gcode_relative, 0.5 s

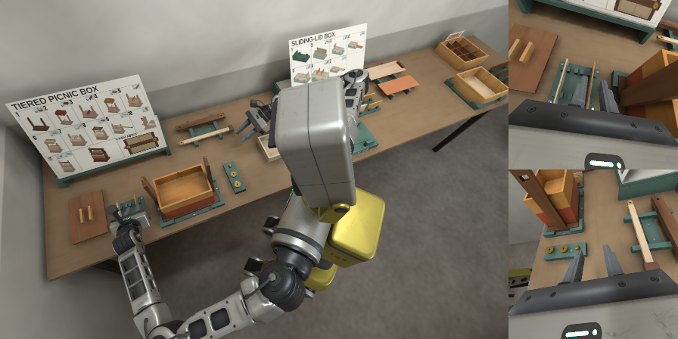R 398 -262 127, 48 67 -57, 82 -58 0, 36. L 603 192 88, 59 -51 -63, -66 -75 -1, 22. Base. Camera 122 300 958, 16 -46 -87, -90 -43 6

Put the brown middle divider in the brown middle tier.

T2 G91 G1 X11.9 Y-10.9 Z-37.0 A0.0 B0.4 C0.5 S22.6
